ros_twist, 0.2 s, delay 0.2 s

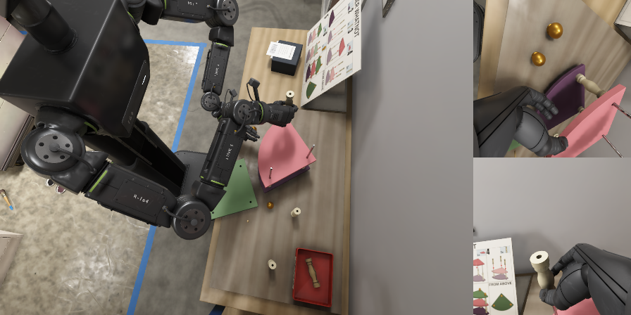R 527 113 276, 23 73 -65, 96 -30 1, 8, tips 12 24 104, 13 52 105, 6 37 53, -9 36 47, -18 35 43. L 426 64 129, 88 -46 10, -11 1 99, 35, tips 12 -15 104, 20 -63 106, 5 -63 105, -8 -34 55, -18 -33 50. Base. Camera 491 -308 941, -14 32 -94, 98 17 -8

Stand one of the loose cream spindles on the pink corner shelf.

right_twist: {linear: {x: 0.005, y: -0.001, z: -0.136}, angular: {x: 0.01, y: 0.06, z: 0.00}}
right_gripper: {position: 0.000}
right_thumb: {thumb_x: 0.000, thumb_y: 0.000, thumb_z: 0.000}
right_index: {index_x: 0.000, index_y: 0.000, index_z: 0.000}
right_middle: {middle_x: 0.000, middle_y: 0.000, middle_z: 0.000}
right_ring: {ring_x: 0.000, ring_y: 0.000, ring_z: 0.000}
right_little: {little_x: 0.000, little_y: 0.000, little_z: 0.000}
left_twist: {linear: {x: 0.000, y: 0.000, z: 0.000}, angular: {x: 0.00, y: 0.00, z: 0.00}}
left_gripper: {position: 0.036}
left_thumb: {thumb_x: 0.000, thumb_y: 0.000, thumb_z: 0.000}
left_index: {index_x: 0.000, index_y: 0.000, index_z: 0.000}
left_middle: {middle_x: 0.000, middle_y: 0.000, middle_z: 0.000}
left_ring: {ring_x: 0.000, ring_y: 0.000, ring_z: 0.000}
left_little: {little_x: 0.000, little_y: 0.000, little_z: 0.000}
cmd_vel: {linear: {x: 0.000, y: 0.000}, angular: {z: 0.00}}
